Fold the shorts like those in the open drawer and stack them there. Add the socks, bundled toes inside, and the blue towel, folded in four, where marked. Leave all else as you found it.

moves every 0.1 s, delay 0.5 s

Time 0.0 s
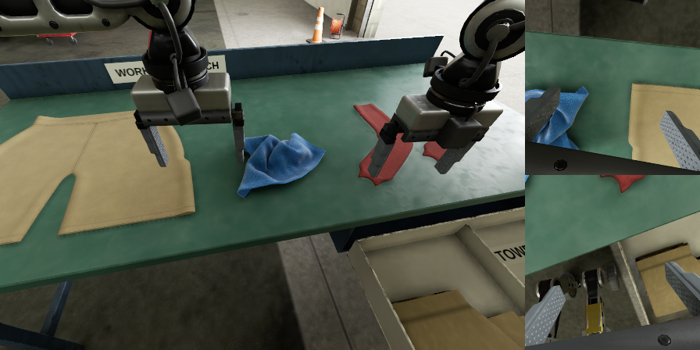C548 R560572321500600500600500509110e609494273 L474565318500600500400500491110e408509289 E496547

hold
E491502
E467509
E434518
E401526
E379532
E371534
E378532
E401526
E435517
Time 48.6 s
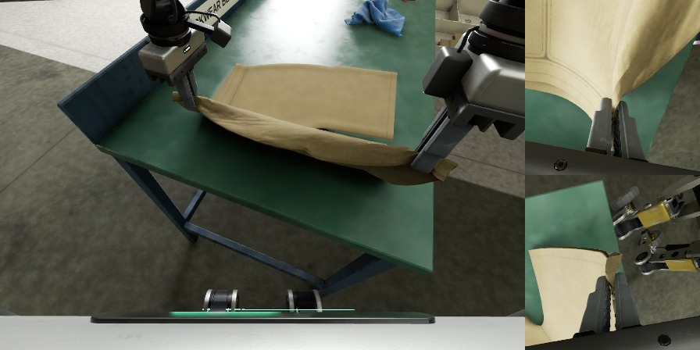C558 R548559293493598481465480409007e618517277 L462580343500600500464500407005e407514297 E500557

R498481496 L495485490
R498485497e497491500 L497489492
R499490497e498492499 L498492495e498493496
R500495498 L499496498
hold
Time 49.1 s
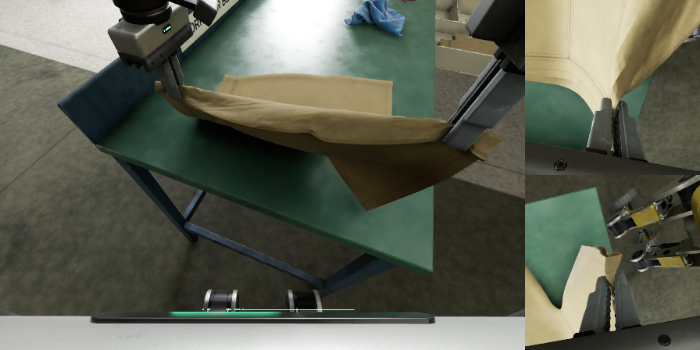C558 R547544290494598483464482408007e616511277 L459569336500600500464500407005e402509292 E500557

L500500500
hold
hold
hold
hold
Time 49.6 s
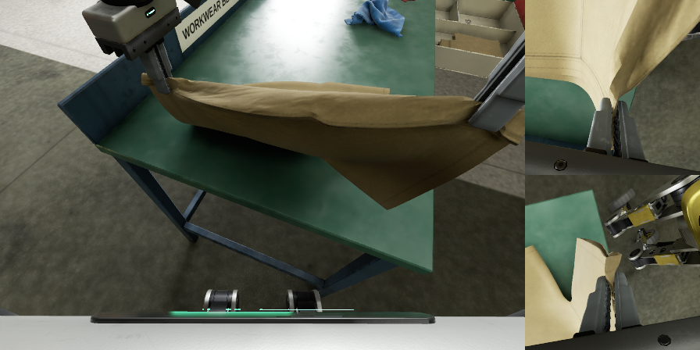C558 R546537288494598483464482408007e615507278 L457563332500600500464500407005e400506290 E500557

hold
hold
hold
hold
hold
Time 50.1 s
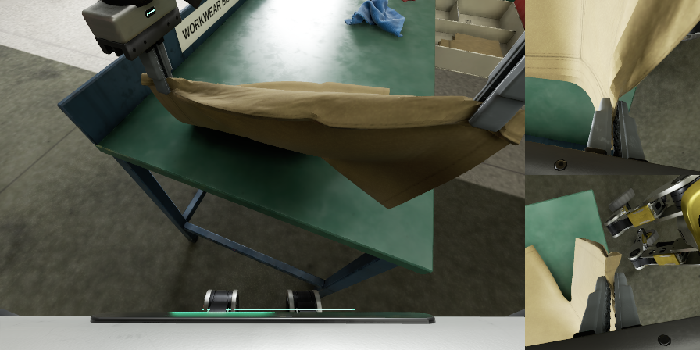C558 R546537288494598483464482408007e615507278 L458563332500600500464500407005e400506289 E500557

hold
hold
hold
hold
hold
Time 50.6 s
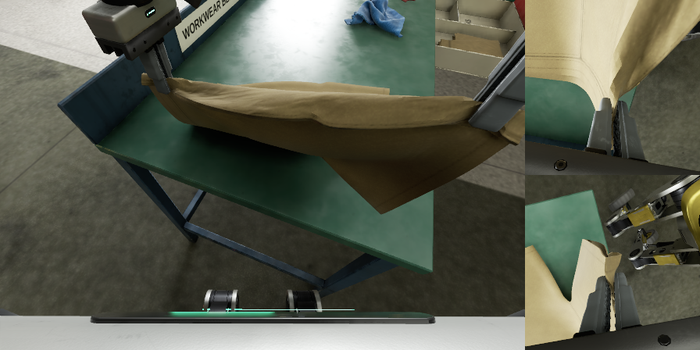C558 R546537288494598483464482408007e615507278 L458563332500600500464500407005e400506289 E500557

hold
hold
hold
hold
hold
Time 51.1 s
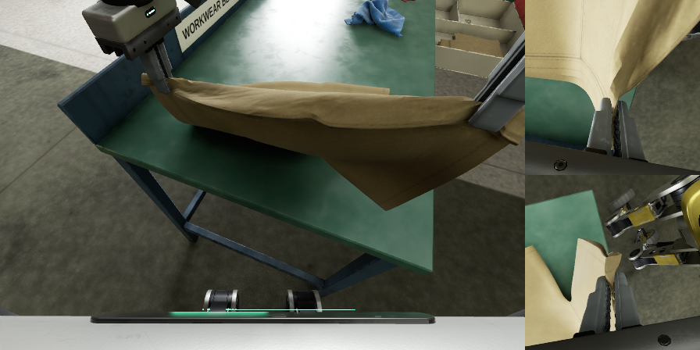C558 R546537288494598483464482408007e615507278 L458563332500600500464500407005e400506289 E500557

hold
hold
hold
hold
hold
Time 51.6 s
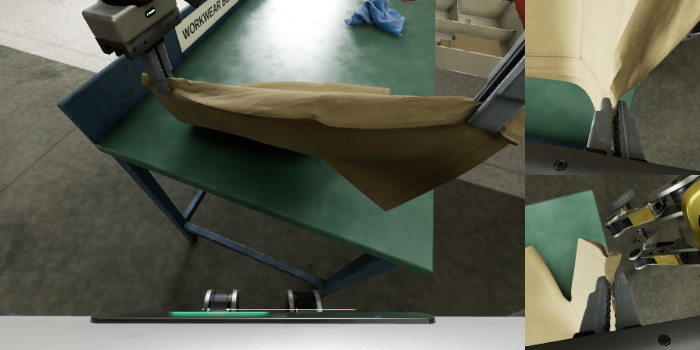C558 R546537288494598483464482408007e615507278 L458563332500600500464500407005e400506289 E500557

hold
R502501506501500499500 L500502501
R504503513502500499500 L501505503
R506505520503500499500 L501507506
R507506524504500498500 L501508508
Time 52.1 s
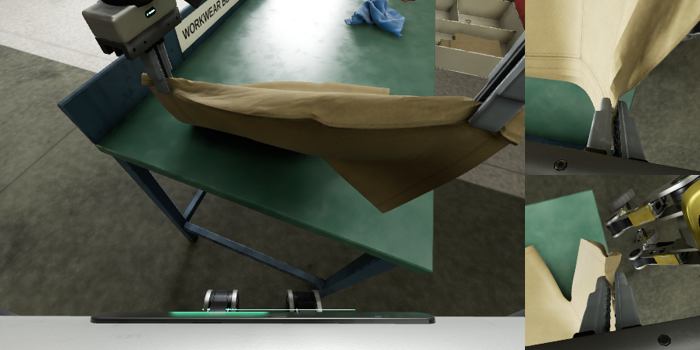C558 R546537288494598483464482408007e615507278 L458563332500600500464500407005e400506289 E500557

R507507525504500498500 L502508508
R508508525504500498500 L502508509501500500500
R508508525504500498500 L502508510
R508508525504499498500 L503508510
R507510524503499499500 L503508511501499500500
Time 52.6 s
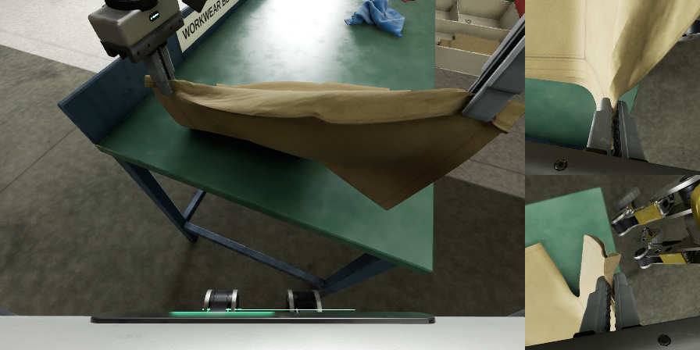C558 R547538293495599486464485408007e614508278 L458565334500600499464499407005e400507290 E500557

R507511523503499499500 L503508512502498499500
R507511523503499499500e499502502 L504507513
R507511523503499499500 L504507513502499499500
R507512523503499499500 L505507513502499499500
R507513523502499499500 L504507514502499499500
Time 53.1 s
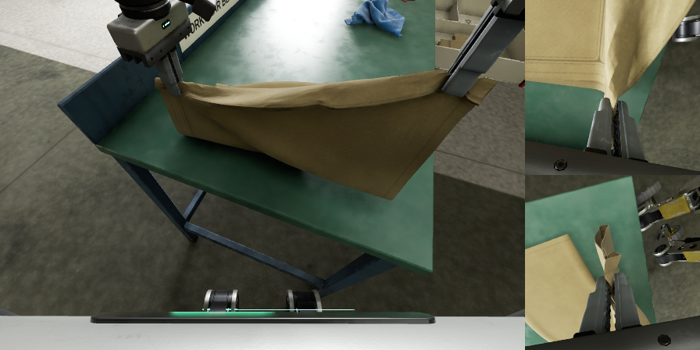C558 R551542307498600493464493407007e613511281 L459570339500600500464500407005e403509293 E500557

R507513523502499499500 L504507514502499500500
R507513522503499499500 L504507513502499500500
R507513522503499499500 L504507512502499499500
R507513522502499500500 L504508512502499499500
R507513522502499499500 L504508512502499499500
